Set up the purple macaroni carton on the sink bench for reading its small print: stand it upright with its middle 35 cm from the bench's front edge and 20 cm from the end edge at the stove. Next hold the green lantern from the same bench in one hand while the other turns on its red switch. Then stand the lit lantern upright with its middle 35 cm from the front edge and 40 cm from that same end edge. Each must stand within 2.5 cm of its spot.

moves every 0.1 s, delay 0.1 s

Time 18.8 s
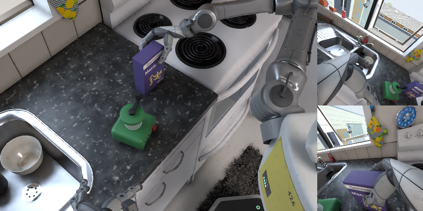C555 R489710451453567442422500563057t513514634i525587635m506588635r489588631e618665466 L470669314517556581597478495104t509510633i525388635m507387635r489387631e508705217

Rt501504500i500495500m500495500r500495500
Ri500495500m500495500r500495500
Rt500499500i500495500m500495500r500495500
Rt500502500i500499500m500499500r500495500
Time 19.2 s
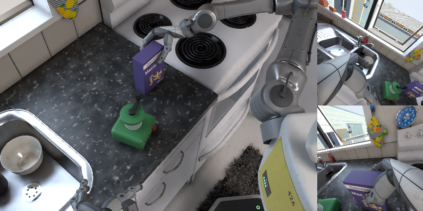C555 R489710451453567442422500563048t513518634i525582635m506582635r489582631e618665466 L470669314517556581597478495104t509510633i525388635m507387635r489387631e508705217

Rt501516498i499494499m500497499r500498500
Rt503530494i499488497m500494498r500497499
Rt503534491i499483496m500491497r500495499
R501499499t503532491
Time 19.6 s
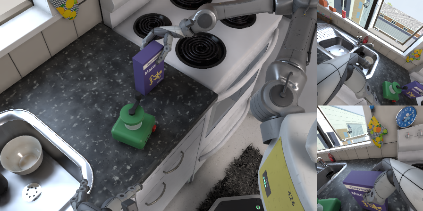C555 R489710451453567442422500563045t514520634i525580635m506581635r489581631e618665466 L470669314517556581597478495104t509510633i525388635m507387635r489387631e508705217

R497488500500501500500t503533491i499481496m500489497
R490474500500503500500t503533491
R478472502501507500500t503533491
R465481503501511500500t503533490
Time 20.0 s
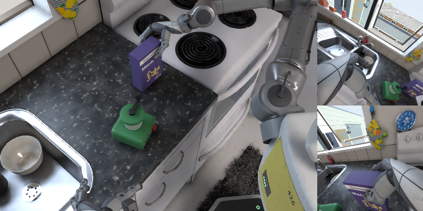C555 R485704451452567444425501566044t514520634i525579635m507580635r489580631e616661466 L470669314517556581597478495104t509510633i525388635m507387635r489387631e508705217

R456492502500513501500t503533490e447459501
R453500501499513501500t503533490e444473503
R457506502500513500500t503533491e448491506
R465511503500514500500t503533491
